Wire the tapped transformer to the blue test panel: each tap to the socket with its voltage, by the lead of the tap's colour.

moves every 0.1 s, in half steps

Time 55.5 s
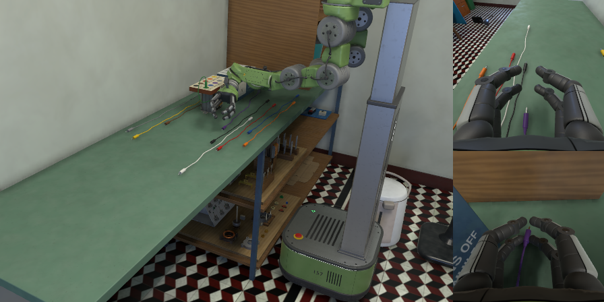C526 R558677817527539588594511467003t518491646i518510646m482507646r482483648e615634745 L497666672471548417406499533022t518519647i518481647m482481646r482519646e575624675

R523474477486500536500m500492496r500511497 L545526542484500517500
R520478478484500537500m500493496r500512497 L535530550482502512500
R520480480484500537500r500513496 L517528556482506505500
R520480478485500535500r500513496 L503528558481508498500
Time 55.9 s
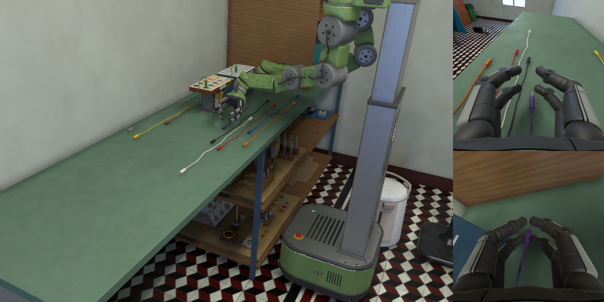C526 R562672812514554583588531465003t518491646i518510646m482509647r482485648e629635742 L504671682465534413407495535022t518519647i518481647m482481646r482519646e575626682

R517484481488500527500m500492496r500513495e531500494 L498520545485506495500e476504549
Rr500514495e521494496 L499508522
Rr500514495 L501502503499502497500
Rr500514495
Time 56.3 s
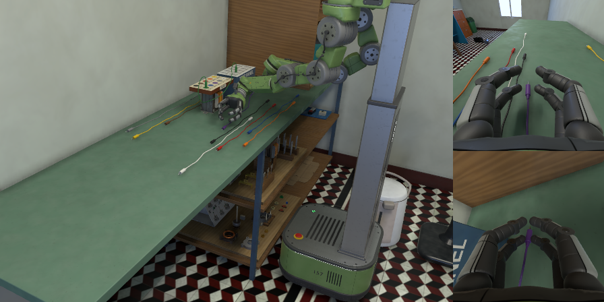C526 R564670810507560580584540463003t518491646i518510646m482511647r482488647e635635741 L504674688463529411408500538022t518519647i518481647m482481646r482519646e572626689

Rm500490496r500514495 L502500496
Rm500489496
R503498499
Rr500514494 L503498499
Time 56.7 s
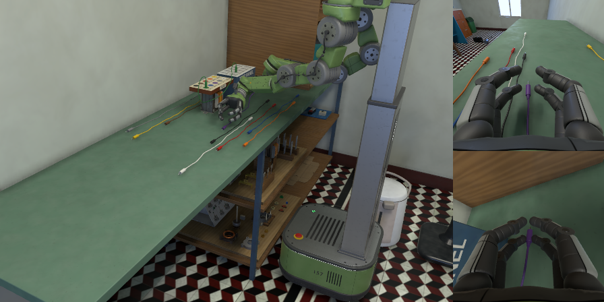C526 R564670809507560580584540463003t518491646i518510646m482512647r482489647e635635741 L504674688463529412408500538022t518519647i518481647m482481646r482519646e572626689

Rm500487495 L503498497
Rr500514494
hold
Rm500486494
Rm500485494r500514493 L501502498
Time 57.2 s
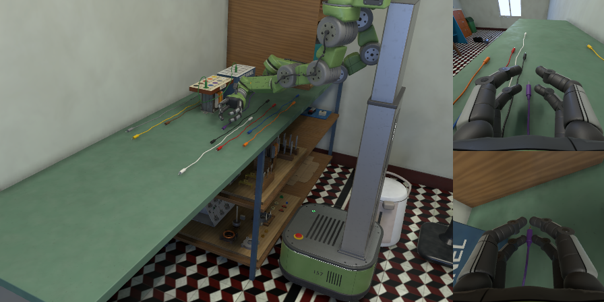C526 R564670809507560580584540463003t518491646i518510646m482512647r482489647e635635741 L504674688463529412408500539022t518519647i518481647m482481646r482519646e573626688

Rr500515493 L498522490500498500500
Rm500484494 L495540482
R501498498 L497542483502498501500
Rm500483493 L500532491
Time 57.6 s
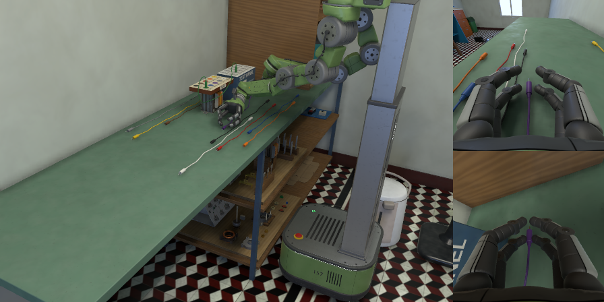C526 R564670809507560580584540463003t518491646i518510646m482512648r482490647e635635741 L503680686464529411407500537022t518519647i518481647m482481646r482519646e571629689

L502518496
Rr500515493
Rm500482492 Lt500495500i500505500m500505500r500496500
hold
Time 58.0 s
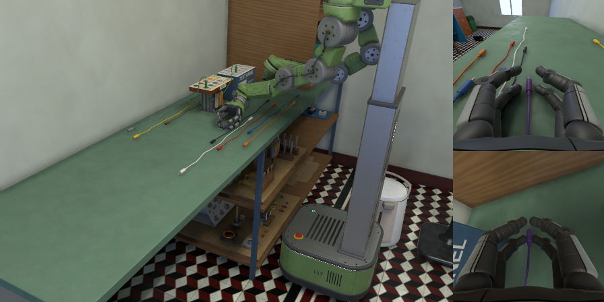C526 R565670809507560580584540463003t518491646i518510646m482512648r482490647e635635741 L503682686464529411407500537021t518518647i518481647m482480646r482519646e570629689

Rm500481491 Lt500495500i500505500
L502506496t500495500i500505500m500506500r500495500
R501498498m500481491 Lt500495500i500505500r500496500
Rm500481491r500516492 Lt500495500i500505500m500507499r500496500
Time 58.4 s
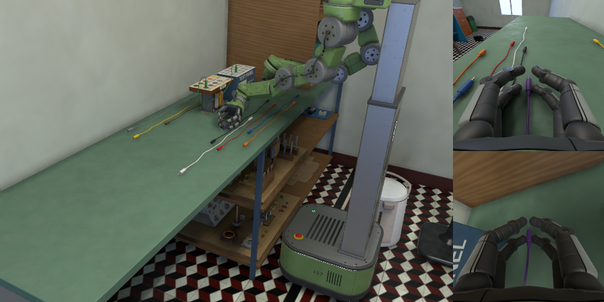C526 R565670809507560580584540463003t518491646i518510646m482512647r482489647e635635741 L503682686464529411407500537007t518511647i518488647m482481648r482514647e570629689

Rm500480491 Lt500495500i500505500m500508499r500495500
Rr500517492 Lt500495500i500505500r500495500
Lt500495500i500505500m500508499r500495500
Rm500480490 Lt500495500i500506500m500509499r500495500
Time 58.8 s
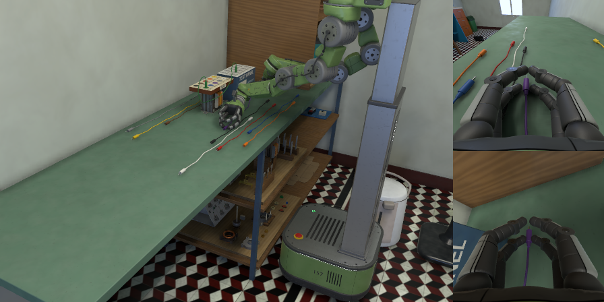C526 R565670809507560580584540463003t518491646i518510646m482511647r482489647e635635741 L503682686464529411407500537000t518506647i518492647m482481648r482509647e570629689

Rr500518492 Lt500504499i500498499m500511498r500501500
Rm500479490 Lt500504499i500498499m500513497r500501500
Lm500514497
Lm500515496r500501500
